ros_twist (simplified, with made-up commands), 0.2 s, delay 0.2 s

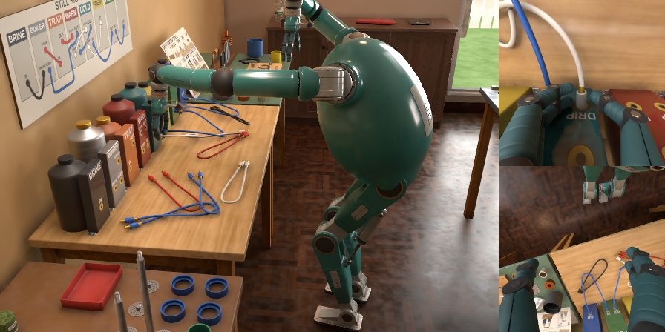R 327 -177 300, 0 0 -100, 0 100 0, 126, tips 0 -75 146, 12 74 147, -12 74 147. L 704 260 69, 8 3 -100, -23 97 1, 24, tips 0 22 145, 12 -20 147, -12 -20 146. Base. Camera -286 1756 821, 34 -82 -45, -93 -38 -2

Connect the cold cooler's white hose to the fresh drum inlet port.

right_twist: {linear: {x: 0.000, y: 0.000, z: 0.000}, angular: {x: 0.00, y: 0.00, z: 0.00}}
right_gripper: {position: 0.126}
right_thumb: {thumb_x: 0.000, thumb_y: 0.000, thumb_z: 0.000}
right_index: {index_x: 0.000, index_y: 0.000, index_z: 0.000}
right_middle: {middle_x: 0.000, middle_y: 0.000, middle_z: 0.000}
left_twist: {linear: {x: -0.006, y: -0.001, z: 0.035}, angular: {x: 0.00, y: 0.00, z: 0.00}}
left_gripper: {position: 0.020}
left_thumb: {thumb_x: 0.000, thumb_y: -0.030, thumb_z: -0.010}
left_index: {index_x: 0.000, index_y: 0.020, index_z: -0.006}
left_middle: {middle_x: 0.000, middle_y: 0.016, middle_z: -0.005}
cmd_vel: {linear: {x: 0.000, y: 0.000}, angular: {z: 0.00}}
